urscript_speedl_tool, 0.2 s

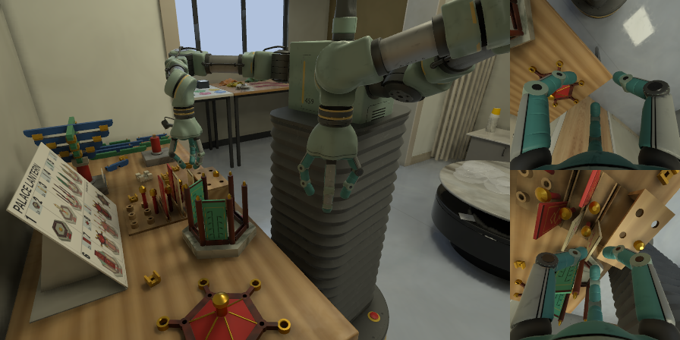R -213 360 851, 0 100 0, 89 0 46, 27, tips 0 -22 146, 19 11 146, -19 11 147. L 140 292 513, 0 100 0, 96 0 28, 62, tips 0 39 147, 33 -20 147, -34 -19 147. Base. Camera 532, -1 41 91, 100 2 0

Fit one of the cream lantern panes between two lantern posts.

speedl(in_tool([0.000, 0.000, 0.000, 0.00, 0.00, 0.00]), a=5) # right
rq_move(206) # right
set_thumb([0.000, 0.000, 0.000]) # right
set_index([0.000, 0.000, 0.000]) # right
set_middle([0.000, 0.000, 0.000]) # right
speedl(in_tool([0.000, 0.000, 0.000, 0.00, 0.00, 0.00]), a=5) # left
rq_move(144) # left
set_thumb([0.000, 0.000, 0.000]) # left
set_index([0.000, 0.000, 0.000]) # left
set_middle([0.000, 0.000, 0.000]) # left
set_base([0.000, 0.000, 0.00])
